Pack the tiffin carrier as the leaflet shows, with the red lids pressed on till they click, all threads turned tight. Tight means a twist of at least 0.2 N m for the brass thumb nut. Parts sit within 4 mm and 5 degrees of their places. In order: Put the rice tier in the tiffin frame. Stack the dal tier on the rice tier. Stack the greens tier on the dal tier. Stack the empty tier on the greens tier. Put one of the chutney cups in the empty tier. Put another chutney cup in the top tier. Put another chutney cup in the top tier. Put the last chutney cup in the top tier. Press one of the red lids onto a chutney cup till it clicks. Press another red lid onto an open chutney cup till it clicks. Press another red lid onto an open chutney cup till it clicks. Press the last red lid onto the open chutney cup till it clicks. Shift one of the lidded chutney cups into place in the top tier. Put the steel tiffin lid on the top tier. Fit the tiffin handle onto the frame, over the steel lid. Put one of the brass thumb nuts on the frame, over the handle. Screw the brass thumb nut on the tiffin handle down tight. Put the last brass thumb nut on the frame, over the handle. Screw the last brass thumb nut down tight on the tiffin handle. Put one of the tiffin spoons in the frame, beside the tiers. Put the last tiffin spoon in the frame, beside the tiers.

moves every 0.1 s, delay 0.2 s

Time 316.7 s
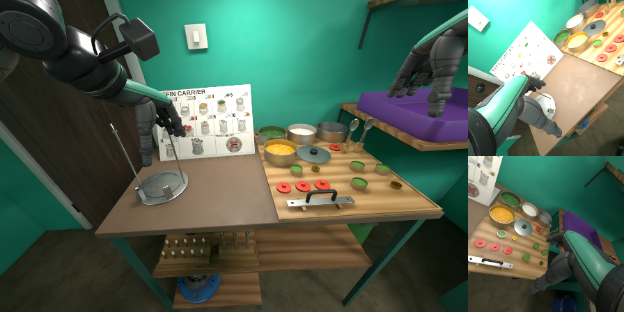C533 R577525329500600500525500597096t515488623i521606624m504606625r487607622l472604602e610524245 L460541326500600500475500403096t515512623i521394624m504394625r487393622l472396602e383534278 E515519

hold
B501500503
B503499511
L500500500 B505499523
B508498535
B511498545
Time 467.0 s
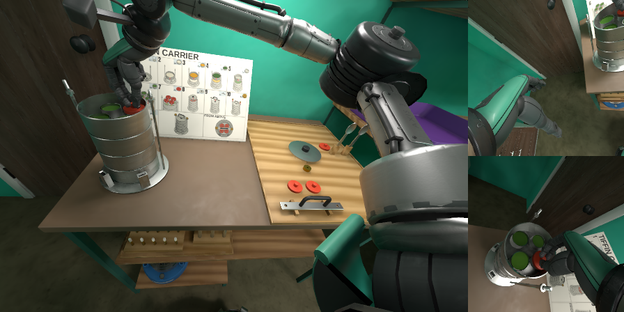C541 R445549345502600503410500544003t515539624i524556625m507558625r490543556l478542551e550512323 L398539267500600500556500417096t515512623i521394624m504394625r487393622l472396602e384532177 E465529

hold
hold
R499505500
R499509500
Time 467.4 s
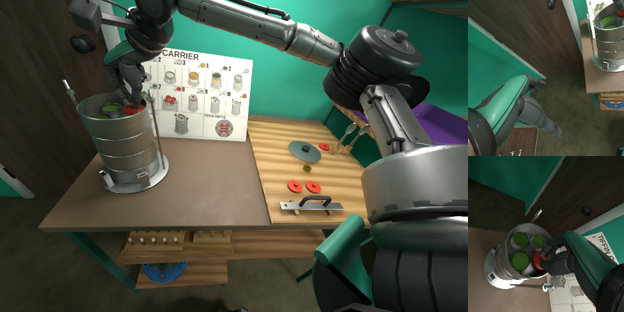C541 R445549345499600504410497544003t515539624i524555625m507558625r490543556l478542551e552512323 L398539267500600500556500417096t515512623i521394624m504394625r487393622l472396602e384532177 E465529

R500511500t501515494i498495498m499491495
R500513500
R500514500
R500512501t502516494i499494498m500492497
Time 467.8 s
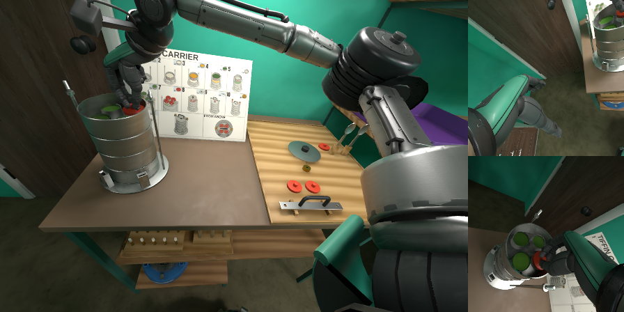C540 R445550345498600505410496544003t515539624i524555625m507558625r490543556l478542551e551513324 L398539267500600500556500417096t515512623i521394624m504394625r487393622l472396602e383532177 E465529

R500506501
R500501501
R499501501
hold
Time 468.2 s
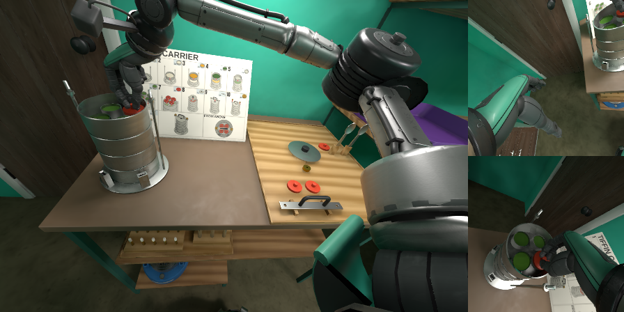C540 R445549345498600504410497544003t515539624i524556625m506559625r490543556l478542551e551513324 L398539267500600500556500417096t515512623i521394624m504394625r487393622l472396602e384532177 E465529

R500501500
hold
R500502500
R500506500
R500510500
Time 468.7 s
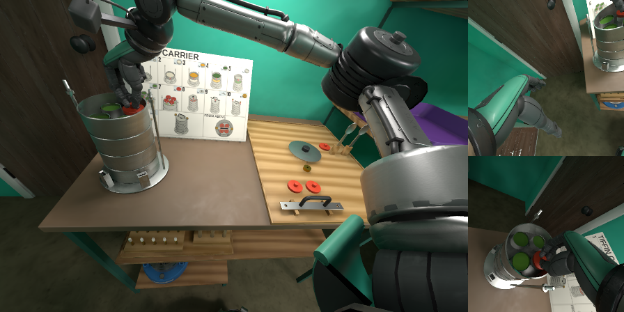C541 R445549345499600504410497544003t515539624i524556625m507558625r490543556l478542551e551513324 L398539267500600500556500417096t515512623i521394624m504394625r487393622l472396602e384532177 E465529

R500514500
R500517500e500503501
Re502501500
R500515501
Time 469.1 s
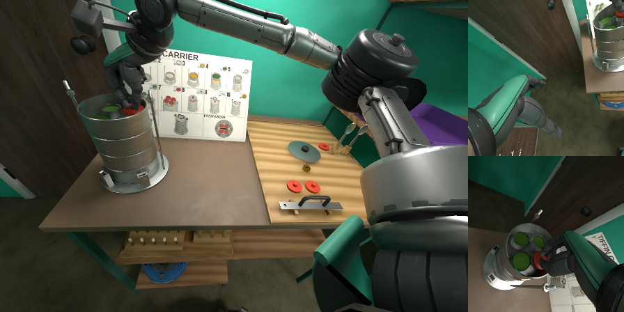C540 R445550345498600505410496544003t515539624i524556625m507558625r490543556l478542551e551513324 L398539267500600500556500417096t515512623i521394624m504394625r487393622l472396602e383532177 E465529

R499508501
R499501501
R500500501
R500500500
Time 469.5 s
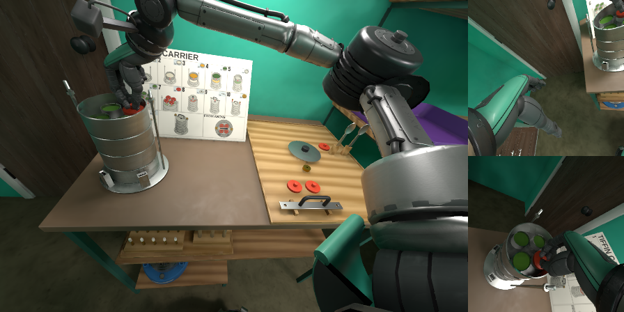C541 R445549345499600504410497544003t515540624i524556625m507559625r490543556l478542551e551512324 L398539267500600500556500417096t515512623i521394624m504394625r487393622l472396602e384532177 E465529

hold
hold
hold
hold
R500499500t501508498i499497499m499496499
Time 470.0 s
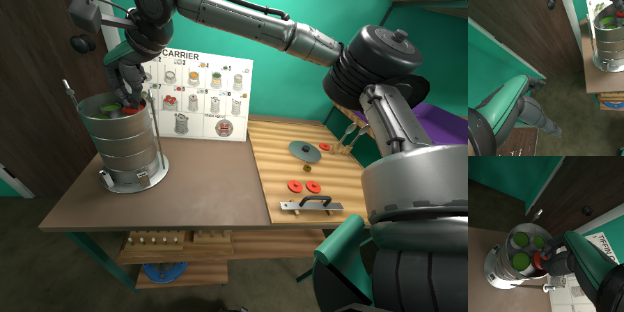C541 R445549345499600504410498544003t515539624i524556625m507559625r490543556l478542551e551512323 L398539267500600500556500417096t515512623i521394624m504394625r487393622l472396602e384532177 E465529

Rt500501500i500499500m500499500
Rt500499500i500501500m500501500
Rt500499500i500502500m501502500
Rt500498500i500503500m500503500
Rt500498500i500503500m500503500
Rt500494500i500505500m500505500r500498504l500499503
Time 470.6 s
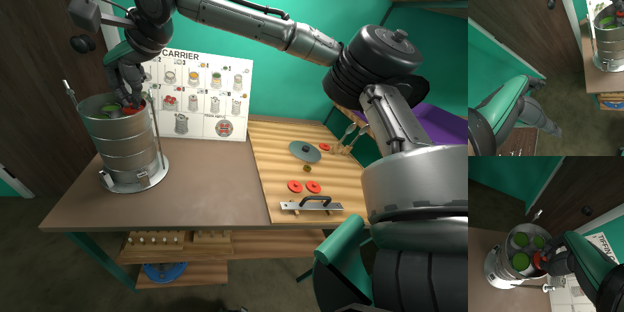C541 R445549345499600504410498544006t515537624i524557625m507560625r490543556l478542551e551512323 L398539267500600500556500417096t515512623i521394624m504394625r487393622l472396602e384532177 E465529

R500498500m500503500r500499504
R500489500m500501500r500498507l501498506
R502479501t500498500r500500504l500499504
R509477510r500500504l500500503
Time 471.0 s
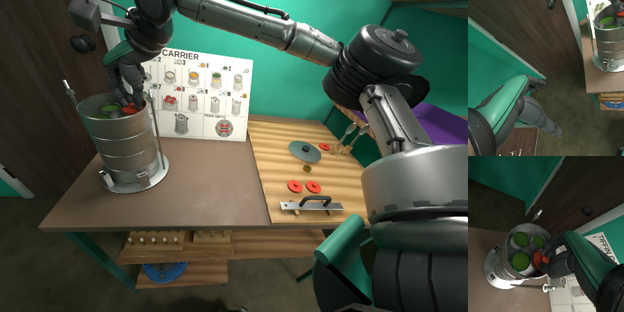C541 R445549345499600504410498544016t515532624i524563625m507565625r490542559l478541553e551512323 L398539267500600500556500417096t515512623i521394624m504394625r487393622l472396602e384532177 E465529

R517481519t500499500m500499500r500500502l500500502
R531493521r500500502e525503498
R543504517499500500500e537508497
R549511511r500499501l501500501e544514495
